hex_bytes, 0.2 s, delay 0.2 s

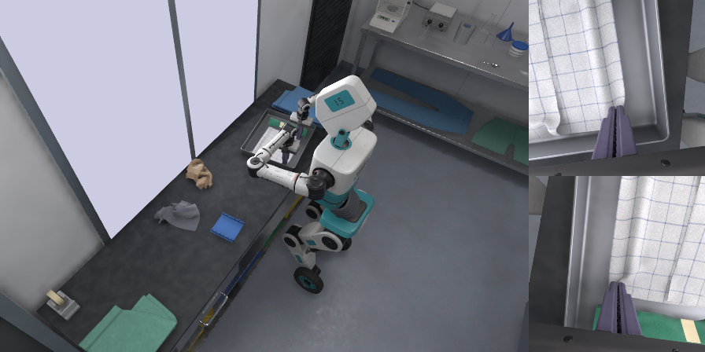R 301 1616 1610, 0 100 0, -91 1 41, 2. L 208 1615 1400, 1 100 0, 91 0 -41, 2. Base. Camera 1639, 4 78 62, 100 -6 0

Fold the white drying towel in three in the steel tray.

7FE846769800800800FFF7FE7A676B800800800FFF800800800
